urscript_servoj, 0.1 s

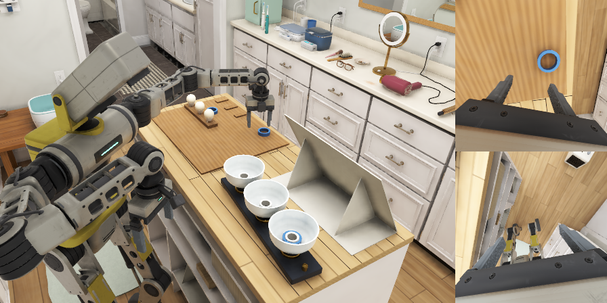R joints 111 46 -86 116 -69 100 -108, 360 -161 211, 0 0 -100, 0 -100 0, 110. L joints 84 89 -82 67 -90 92 -82, 336 644 84, 0 -1 -100, 86 50 0, 72. Torso joints 430. Base. Camera 789 -708 881, -34 76 -55, 92 40 0
servoj([1.9301, 0.8105, -1.5088, 2.0278, -1.2025, 1.7437, -1.8833]) # right
rq_move(0) # right
servoj([1.4614, 1.5486, -1.4278, 1.1646, -1.5789, 1.6014, -1.4258]) # left
rq_move(88) # left
set_torso([0.430])
set_base([0.000, 0.000, 0.0000])

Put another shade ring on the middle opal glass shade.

servoj([1.9289, 0.8113, -1.5087, 2.0287, -1.2033, 1.7436, -1.8833]) # right
servoj([1.4952, 1.4559, -1.4893, 0.9101, -1.5775, 1.5669, -1.4918]) # left
set_base([0.000, 0.000, 0.0001])
